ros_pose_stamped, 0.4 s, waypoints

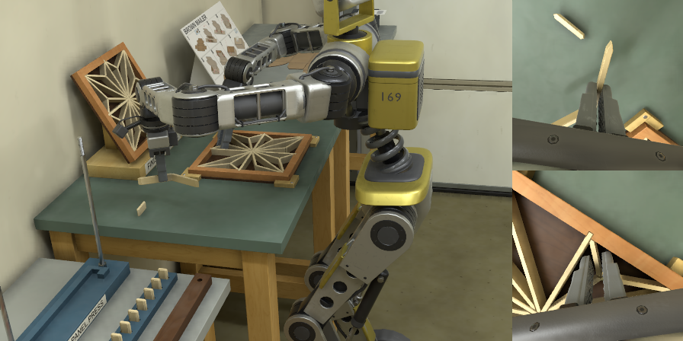R 396 -57 22, 22 22 -95, 70 -71 0, 13. L 449 219 64, 0 0 -100, 45 -89 0, 5. Base. Camera -248 1648 815, 28 -86 -43, -96 -28 -6
right_pose: {position: {x: 0.3961, y: -0.0573, z: 0.0222}, orientation: {x: -0.914, y: -0.375, z: -0.144, w: 0.060}}
right_gripper: {position: 0.0127}
left_pose: {position: {x: 0.4490, y: 0.2192, z: 0.0644}, orientation: {x: 0.973, y: 0.230, z: 0.000, w: 0.001}}
left_gripper: {position: 0.0047}
base: {forward: 0.0000, left: 0.0000, turn_left: 0.000}

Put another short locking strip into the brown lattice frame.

right_pose: {position: {x: 0.4232, y: -0.0873, z: 0.0618}, orientation: {x: -0.942, y: -0.316, z: -0.110, w: 0.039}}
left_pose: {position: {x: 0.4311, y: 0.1457, z: 0.0640}, orientation: {x: 0.934, y: 0.357, z: 0.008, w: -0.001}}
left_gripper: {position: 0.0000}
base: {forward: -0.0001, left: 0.0000, turn_left: 0.000}
